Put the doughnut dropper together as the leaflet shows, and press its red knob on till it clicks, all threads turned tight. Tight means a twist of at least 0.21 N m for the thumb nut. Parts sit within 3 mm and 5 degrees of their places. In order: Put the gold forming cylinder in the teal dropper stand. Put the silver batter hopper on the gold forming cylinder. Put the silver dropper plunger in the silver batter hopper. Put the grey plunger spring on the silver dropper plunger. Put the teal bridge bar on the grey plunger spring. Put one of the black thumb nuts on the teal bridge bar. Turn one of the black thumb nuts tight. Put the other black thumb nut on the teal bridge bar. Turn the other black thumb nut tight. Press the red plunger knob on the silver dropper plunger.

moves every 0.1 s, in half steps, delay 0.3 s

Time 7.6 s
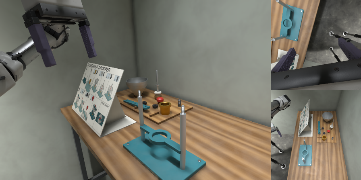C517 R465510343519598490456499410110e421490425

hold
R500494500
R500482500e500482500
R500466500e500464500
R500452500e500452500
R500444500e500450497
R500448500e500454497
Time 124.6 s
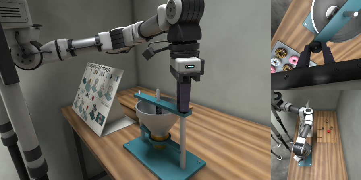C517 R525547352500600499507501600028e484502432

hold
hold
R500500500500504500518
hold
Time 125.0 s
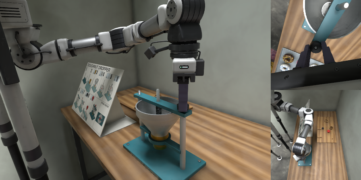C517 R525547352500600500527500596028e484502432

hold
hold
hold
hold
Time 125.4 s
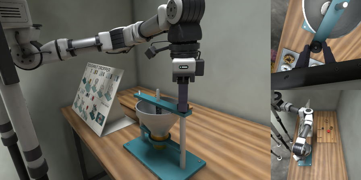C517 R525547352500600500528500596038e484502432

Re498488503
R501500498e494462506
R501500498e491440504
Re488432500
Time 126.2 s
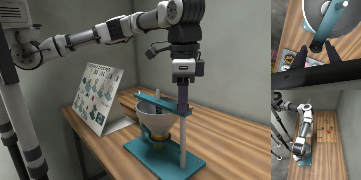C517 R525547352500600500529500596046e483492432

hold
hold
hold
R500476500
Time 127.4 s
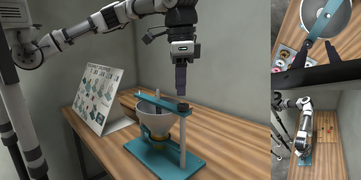C517 R525538362500600500513500599046e478479437

R493528596502462501500
R492530598500464500500
R490530597500464500500
R489530596500462500500
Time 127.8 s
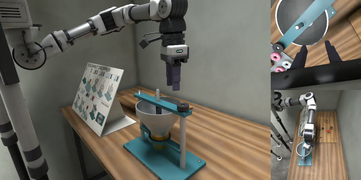C517 R525542382500600500486500599046e473480455

R485530594500462500500
R483532595501464503500
R481534594501464503500
R479534593500462500500
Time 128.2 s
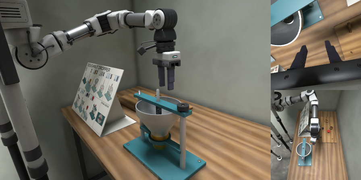C517 R523549403501600499460501592046e464481469

R476534593500462500500e445498549
R476536593500464500500
R477536592502464501500
R476538590502462501500
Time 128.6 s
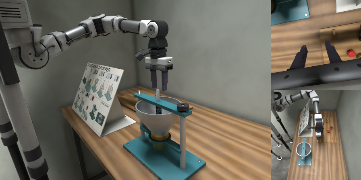C517 R519556423500600499437501577046e454482482

R476538590500464500500
R476538590500468500500
R477540592500474500500
R476542593500484500500
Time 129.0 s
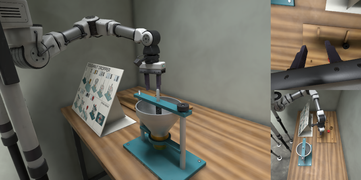C517 R514564442500600500418500557046e442483491

R475546592
R477550589
R478554583
R483552562
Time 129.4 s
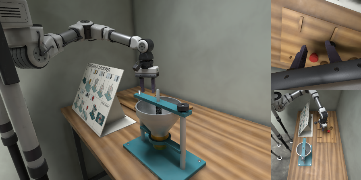C517 R509572462500600499410500544046e431487498

R489546538
R494528517
hold
R500500500
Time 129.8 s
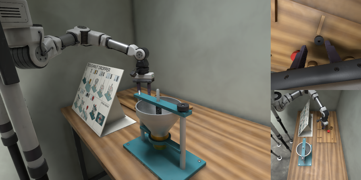C517 R505583477500600499410500544046e424493502

hold
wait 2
R498516499
R497534498500498500500
R496544500
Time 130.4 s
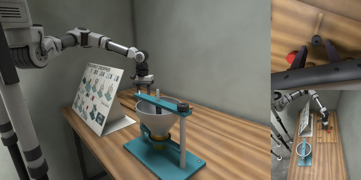C517 R504586479500600500410500544046e423495503

R497542501
R500526500
hold
hold
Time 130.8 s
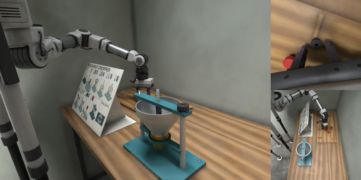C517 R504591478500600500410500543046e424498503

hold
R500500500500500500460
R500500500500500500460
R500500500500500500460
R500500500500500500462
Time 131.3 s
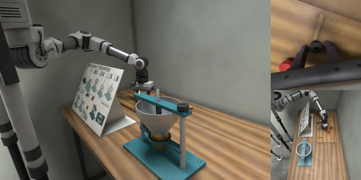C517 R504595478500600500410500543046e424500503

hold
hold
hold
hold
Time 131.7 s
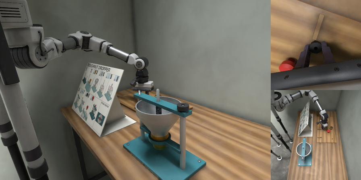C517 R504595478500600500410500543029e424500503

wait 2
R501478498500498500500
R500454496500494500500
R498436487502484501500
R500432477500474500500
R500428465500460500500
R501428456500452500500
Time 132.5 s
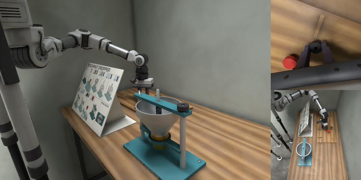C517 R504588478500600500409500540029e424497503

R500430449500448500500e509444482
R499432448499448502500e510448480
R499434443499448502500e507472488
R500436442499446502500e505500499
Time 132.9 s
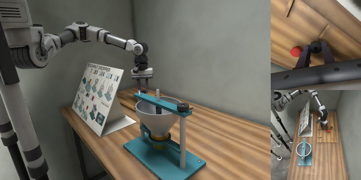C517 R504573470501600500401501511029e423487501

R497440440500446500500e510506499
R498442438500446500500e515502495
R495444434500448500500e520498491
R495448431499448502500e524488487
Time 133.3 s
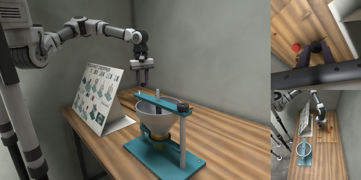C517 R504560458500600500404500473029e425481499

R494454429499446502500e530492485
R493460426500446500500e534496483
R491466422500446500500e538506483
R489470421500446500500e541498478
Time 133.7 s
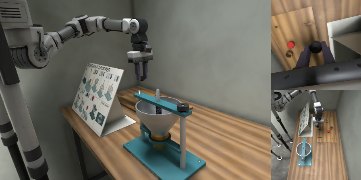C517 R502548444500600500421500439029e428480497

R489474418500446500500e543494475
R487476417500448500500e547500472
R487478417500448500500e549494464
R489482418499446502500e551494463
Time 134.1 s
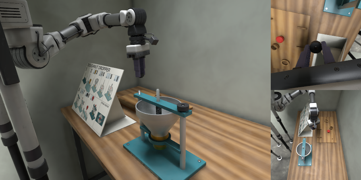C517 R500541427501600500451501413029e436480493

R488486416499446502500e553498459
R488490416500446500500e555510459
R489500421500448500500e555516459
R491510429500452500500e545504460
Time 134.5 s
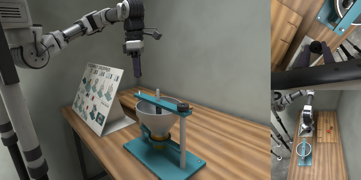C517 R498537410500600501487501401029e446478486

R494522448500460500500e532498466
R496524465500470500500
R499516483
R501506494498496499500
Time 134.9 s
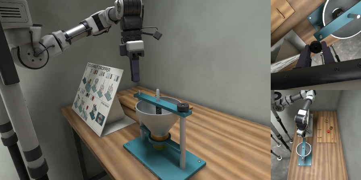C517 R495537394500600501523501403029e457480477

hold
hold
R510504503
R520508505
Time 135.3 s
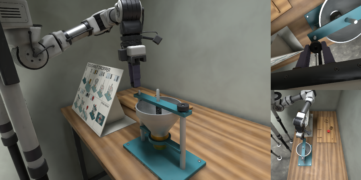C517 R495540390500600500533500406029e460480474

R517510503
R506510501
R500510500
R500510500
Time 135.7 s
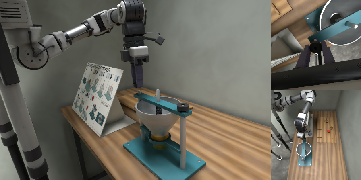C517 R498541391500600500533500405029e460480474

R500510500
R500510500
R500510500
R500512500
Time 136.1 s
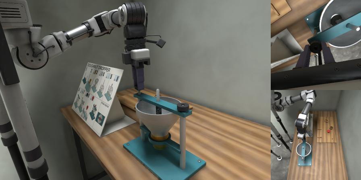C517 R498544391501600500533500405029e461481474

R500516500
R500514500
hold
hold
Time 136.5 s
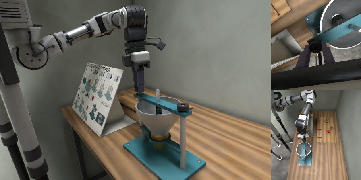C517 R498546391501600500533500405029e461482474

R501506498500544500500
R501506498500586500500
R501506498500606500500
R501506498500610500500
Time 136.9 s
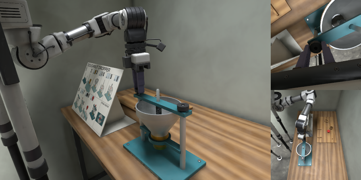C517 R498546391501600500530500405029e461483474

R501506498500610500500
R501506498500610500500
R501506498500610500500
R501506498500610500500e507536504
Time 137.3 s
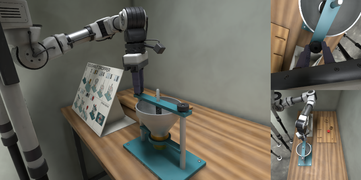C517 R498546391501600500456501410029e462487475

R501506498500610500500
R501506498500610500500
R499506497500610500500
R498506499500610500500
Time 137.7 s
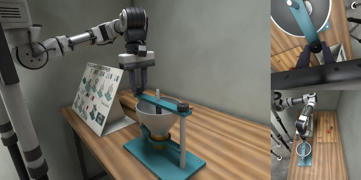C517 R498546391501600500405501468029e464493475

R500506500500610500500
R500508500500610500500
R500506500500610500500
R498506499500610500500
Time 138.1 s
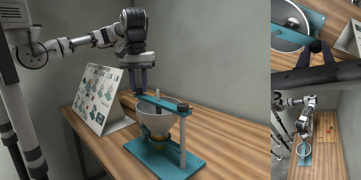C517 R498546391501600500410500544029e465498475

R498506499500608500500
R498506499500610500500e498492499
R500506500499610502500
R500506500499610502500
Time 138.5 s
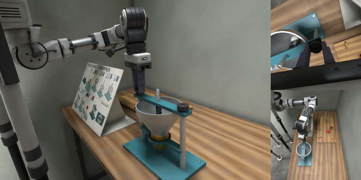C517 R498546391501600501468500595029e465501475

R500506500500610500500
R500508500500602500500
R500506500500566500500
hold
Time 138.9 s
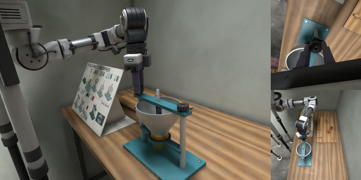C517 R498546391500600500545500589029e465501475

hold
hold
R500500500
hold
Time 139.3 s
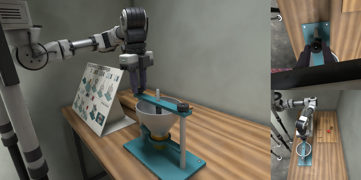C517 R498546391500600500575499566029e466503475

hold
hold
R500500500500500500511
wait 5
R500502500500484500500
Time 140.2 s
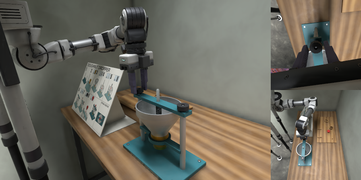C517 R498546391500600500575499566040e466503475

R500504500500444500500
R500504500500408500500
R500502500500394500500
R500500500500392500500
R500500500500390500500
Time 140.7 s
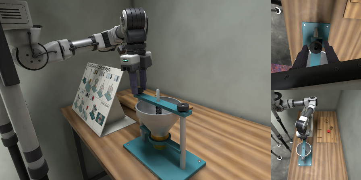C517 R498547391500600500555499583040e465502475

R500498500499390502500
R500498500499390502500e496486502
R501498498500390500500
R501500498500390500500
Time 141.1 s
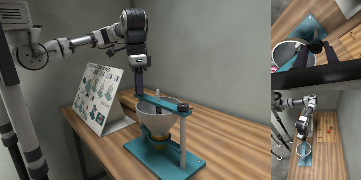C517 R498547391500600501479500598040e465498475

R500500500500392500500
R500500500500392500500
R500498500500390500500
R498500499500390500500
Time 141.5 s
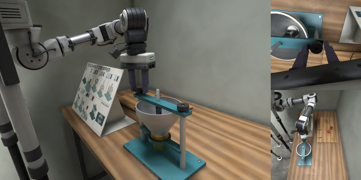C517 R498547391500600500416500554040e464494475

R500500500500390500500
R500500500500392500500
R500500500500392500500
R500500500500390500500
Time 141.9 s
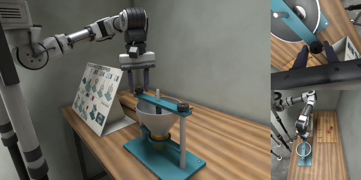C517 R498547391500600500403500477040e463488475

R500500500500390500500e493480496
R500500500500390500500e502508501
R500500500500390500500
R500500500500390500500e501500498
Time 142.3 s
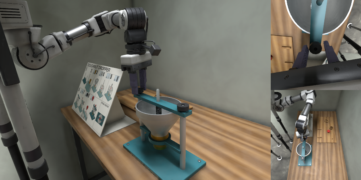C517 R498547391500600500448501414040e461481473

R500500500500392500500e502506501
R501500498500392500500
R500500500500390500500e502506501
R500500500500390500500e501508503
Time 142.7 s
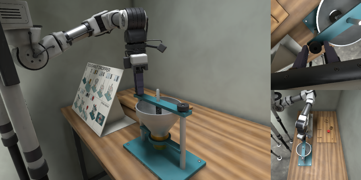C517 R498547391500600500525500403040e461481473

R500500500500390500500
R500500500500390500500
R498500499500408500500
R500500500499448502500
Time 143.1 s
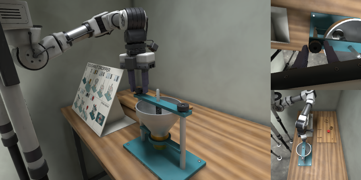C517 R498547391501600500587500450040e461482474

hold
hold
hold
R498498499500500500460
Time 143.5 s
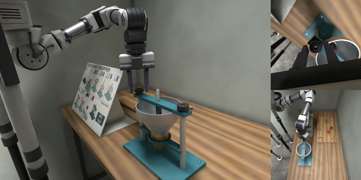C517 R498547391500600500600500501040e459476472

hold
R500500500
hold
hold
hold
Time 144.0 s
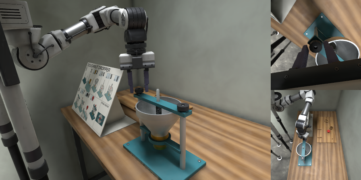C517 R498547391500600500600500501034e459476472

R500500500500518500500
R499500502500558500500e506522506
R499500502501592498500
R502500501501606498500
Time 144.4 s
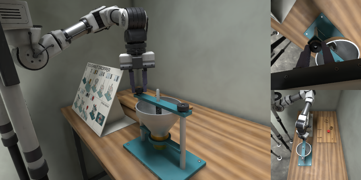C517 R498547391500600500600500500028e459476472

R502500501500608500500
R502500501498608499500e508540510
R502500501498610499500
R503500499498610499500
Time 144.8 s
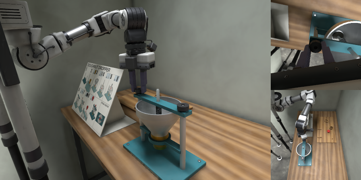C517 R498547391500600500579500439028e461481473

R504500500499608497500
R503500499498608499500
R504500498498610499500
R504500498498610499500
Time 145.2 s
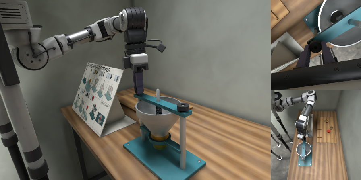C517 R497547391500600501512501401028e463488475

R504500498498610499500
R504500498498608499500e505532503
R503500495498608499500
R503500495498610499500
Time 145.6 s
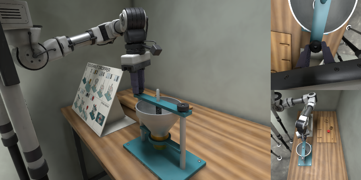C517 R497547392500600501438501422028e464493475

R501500494497610501500
R501500494497610501500
R500500496497610501500
R499500495497610501500
